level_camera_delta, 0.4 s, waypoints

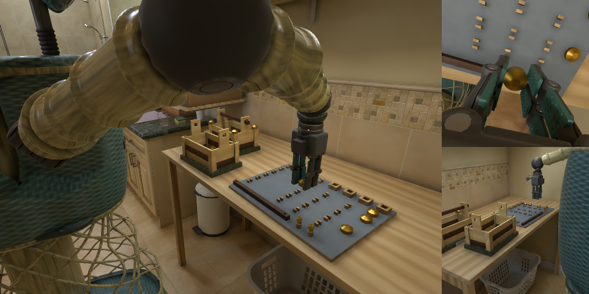R 233 354 634, 0 100 0, 56 0 -83, 28. Base. Camera 491, -1 36 93, 100 3 0

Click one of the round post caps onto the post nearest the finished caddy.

R428454624500498500472 B500500500
